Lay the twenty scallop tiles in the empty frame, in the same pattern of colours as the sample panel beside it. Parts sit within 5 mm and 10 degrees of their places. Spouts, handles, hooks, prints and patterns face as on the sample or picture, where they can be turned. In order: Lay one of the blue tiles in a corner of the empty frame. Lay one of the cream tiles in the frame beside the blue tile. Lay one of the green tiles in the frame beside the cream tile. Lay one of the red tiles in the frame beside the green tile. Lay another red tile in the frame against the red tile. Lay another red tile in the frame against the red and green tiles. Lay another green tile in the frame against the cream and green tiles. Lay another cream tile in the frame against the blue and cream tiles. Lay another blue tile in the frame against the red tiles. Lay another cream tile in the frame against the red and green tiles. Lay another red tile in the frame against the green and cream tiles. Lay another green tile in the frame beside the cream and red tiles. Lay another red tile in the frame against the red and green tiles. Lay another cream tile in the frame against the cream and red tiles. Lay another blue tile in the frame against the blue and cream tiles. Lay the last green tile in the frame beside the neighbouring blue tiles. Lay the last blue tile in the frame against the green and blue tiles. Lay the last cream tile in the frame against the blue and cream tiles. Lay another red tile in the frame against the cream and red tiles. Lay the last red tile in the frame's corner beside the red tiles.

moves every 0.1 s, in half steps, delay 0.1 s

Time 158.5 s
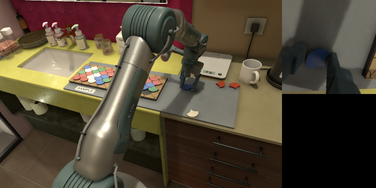C542 R530669441484598510416481551044e498557365

hold
hold
R497498500500500500494
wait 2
R499480498
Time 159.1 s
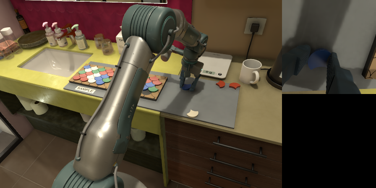C542 R530669442484598510416481551037e498557365

R496464498500502500500
R478452496502510499500
R454458494500522500500
R421470492500538500500
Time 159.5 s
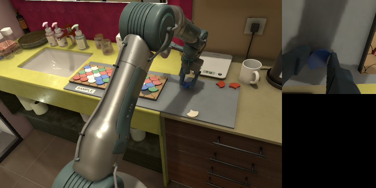C542 R529664441485598510418481554037e496553363

R393486491501554502500
R369496489501564501500
R359496486502570501500
R368498488502566501500
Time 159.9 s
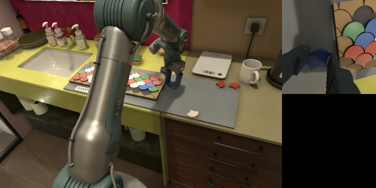C542 R509661440489598516441481578037e484543358

R389498488502556501500
R421506491501540503500
R450512495502526502500
R478512497500512502500
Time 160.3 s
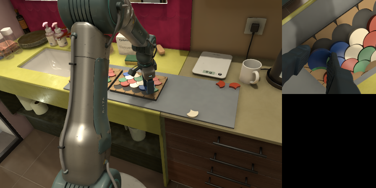C542 R486661437496598520476479595037e470536354

hold
hold
hold
R500496498
